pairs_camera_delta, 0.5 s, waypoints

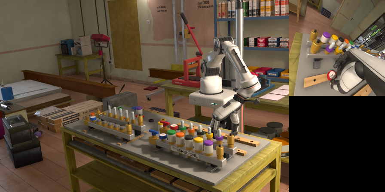R 406 208 1602, 8 96 27, -99 10 -6, 47, tips 21 33 176, 34 101 178, 9 100 178, -14 57 94, -31 56 84. Base. Camera 742, -8 -96 -27

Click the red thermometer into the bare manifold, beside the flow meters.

position x=+1 y=+24 z=+7 rotation rx=+0.1 ry=+0.3 rz=-0.2 grip=+1 thumb thumb_x=+0 thumb_y=+1 thumb_z=+0 index index_x=+0 index_y=-2 index_z=+0 middle middle_x=+0 middle_y=-1 middle_z=+0 ring ring_x=+0 ring_y=+0 ring_z=+0 little little_x=+0 little_y=+0 little_z=+0 | base forward=+0 left=+0 turn_left=+0.0
